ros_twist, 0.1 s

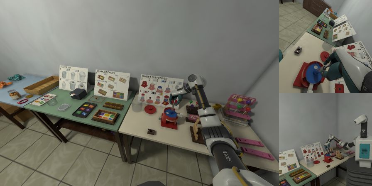R 519 -421 207, -6 6 -100, 65 76 0, 9, tips 15 30 125, 15 64 126, 6 44 74, -10 40 66, -22 39 60. Base. Camera 91 -30 681, 78 -22 -59, -27 -96 0

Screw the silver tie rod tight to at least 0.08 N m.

twist: {linear: {x: 0.000, y: 0.000, z: 0.000}, angular: {x: 0.01, y: 0.01, z: -0.52}}
gripper: {position: 0.002}
thumb: {thumb_x: 0.000, thumb_y: 0.000, thumb_z: 0.000}
index: {index_x: 0.000, index_y: 0.000, index_z: 0.000}
middle: {middle_x: 0.000, middle_y: 0.000, middle_z: 0.000}
ring: {ring_x: 0.000, ring_y: 0.000, ring_z: 0.000}
little: {little_x: 0.000, little_y: 0.000, little_z: 0.000}
cmd_vel: {linear: {x: 0.000, y: 0.000}, angular: {z: 0.00}}
